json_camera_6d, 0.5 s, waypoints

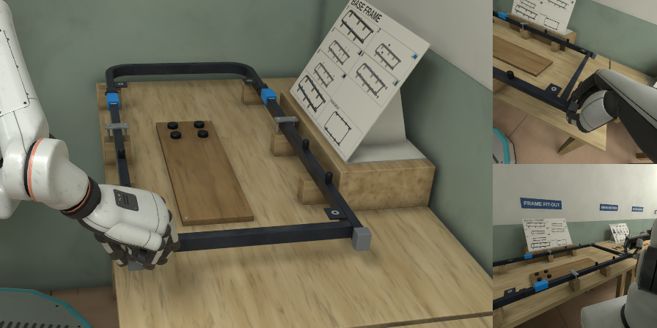R -189 154 1173, -10 69 71, 96 -12 25, 20, tips 20 47 176, 33 89 178, 7 87 178, -14 61 80, -31 59 73. Base. Camera 764, 6 -89 -45
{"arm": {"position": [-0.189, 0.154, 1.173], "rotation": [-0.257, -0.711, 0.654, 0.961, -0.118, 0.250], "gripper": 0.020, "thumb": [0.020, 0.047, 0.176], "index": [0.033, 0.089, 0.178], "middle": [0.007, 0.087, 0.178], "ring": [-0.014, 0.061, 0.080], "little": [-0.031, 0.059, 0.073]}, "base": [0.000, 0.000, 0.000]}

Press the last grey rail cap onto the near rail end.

{"arm": {"position": [-0.192, 0.149, 1.184], "rotation": [-0.264, -0.715, 0.647, 0.959, -0.123, 0.255], "gripper": 0.005, "thumb": [0.027, 0.095, 0.153], "index": [0.030, 0.065, 0.168], "middle": [0.007, 0.062, 0.165], "ring": [-0.014, 0.061, 0.079], "little": [-0.030, 0.059, 0.073]}, "base": [0.000, 0.000, -0.001]}
